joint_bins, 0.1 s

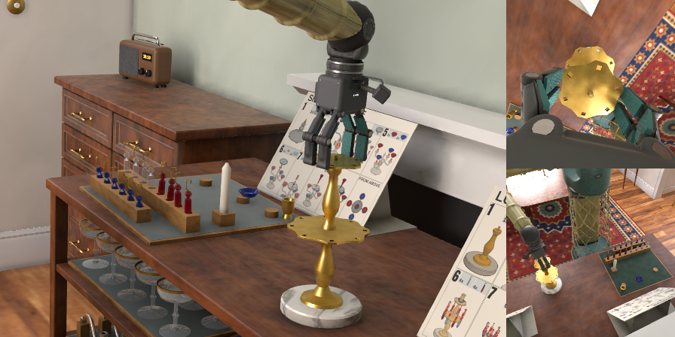R joints 114 66 51 91 100 74 93, 743 -558 295, 0 0 -100, -95 -30 1, 95. Torso joints 846. Base. Camera -111 -1728 657, 49 83 -26, 87 -49 7

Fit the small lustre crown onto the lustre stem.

128 128 128 128 128 128 128 193 128 128 128 128
